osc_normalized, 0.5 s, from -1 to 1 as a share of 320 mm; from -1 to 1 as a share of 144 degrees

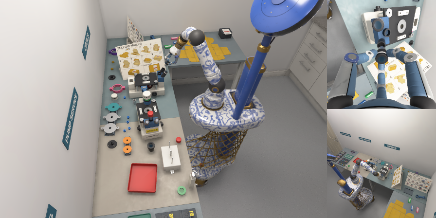R 323 -400 1071, 49 0 -87, 69 -61 39, 23, tips 0 -19 146, 17 10 146, -17 10 147. Base. Camera 551 991 2093, -9 -66 -75, -99 14 0

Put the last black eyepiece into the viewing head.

[0.019, -0.003, -0.032, 0.000, 0.000, 0.000, 0.89, 0.000, -0.015, 0.009, 0.015, 0.015, 0.015, -0.018, 0.009, 0.015, 0.000, 0.000, 0.000]
